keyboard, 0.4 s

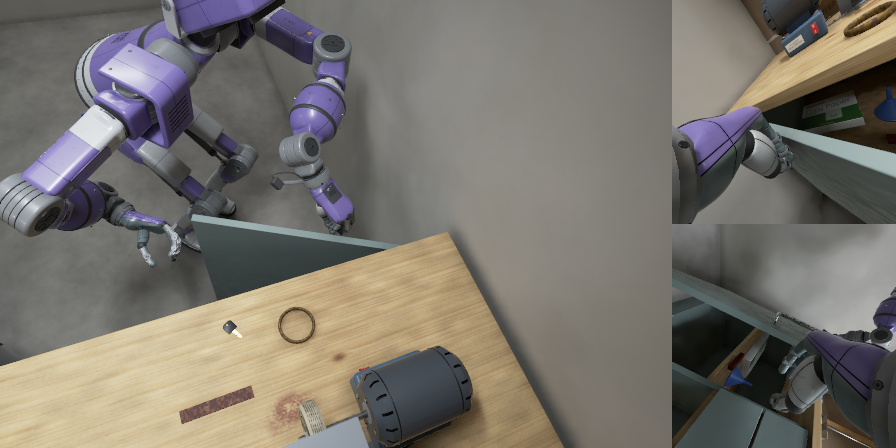R -306 1063 452, 37 20 -91, 93 0 38, 34, tips 15 23 124, 21 71 125, 4 71 125, -13 72 122. L 117 919 489, 14 99 -11, -75 17 64, 0, tips 13 -41 124, 21 -48 125, 4 -50 125, -12 -51 122. Camera 1712, 12 87 48, 99 -13 0

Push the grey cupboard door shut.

R> d62 r5 w60 L> a3 s15 e3 index 1 -1 0
